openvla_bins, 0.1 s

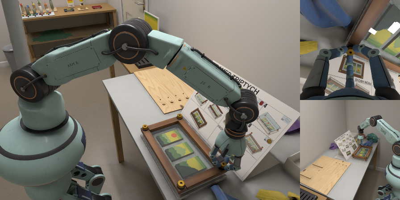R 255 219 716, 1 81 59, -38 -54 75, 16, tips 0 -15 146, 15 7 147, -14 8 147. Base. Camera 1478, -1 -81 -59

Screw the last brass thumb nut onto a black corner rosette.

128 128 128 128 163 153 1 128 129 127 127 127 127 129 127 127 128 128 128
